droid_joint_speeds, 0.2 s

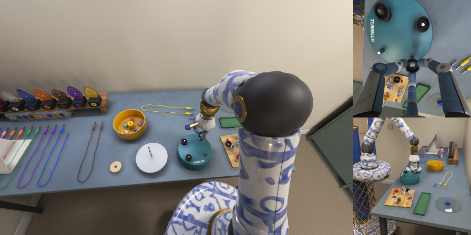R joints -37 23 -13 116 8 41 4, 420 182 119, 0 1 -100, 96 26 0, 26, tips 0 -20 146, 19 11 146, -19 11 146. Torso joints 586. Base. Head 19 52. Camera 11 175 753, 58 20 -79, 32 -95 0

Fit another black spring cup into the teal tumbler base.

[0.04, 0.20, 0.06, 0.06, 0.07, -0.26, -0.05, 0.92, 0.000, 0.000, 0.000, 0.000, 0.000, 0.000, -0.004, -0.007, -0.003, 0.000, 0.000, 0.000, 0.00, 0.00, 0.00]
